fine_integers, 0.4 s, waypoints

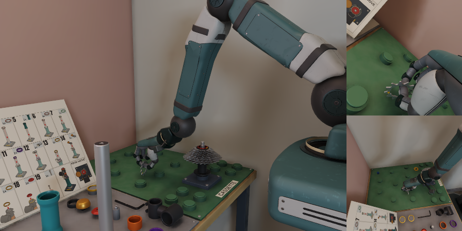R 626 -43 34, 25 -2 -97, 96 -10 25, 0, tips 17 41 106, 21 50 107, 6 45 63. Base. Camera 4 632 405, 58 -79 -20, -81 -59 -1
62561,-4273,3390,21887,19725,2501,0,1710,4091,10626,2090,5001,10747,629,4474,6288,0,0,0

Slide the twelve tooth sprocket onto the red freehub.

63170,-4263,2676,22831,20571,979,6,1796,4642,10312,2074,4558,10490,628,4476,6278,0,0,3
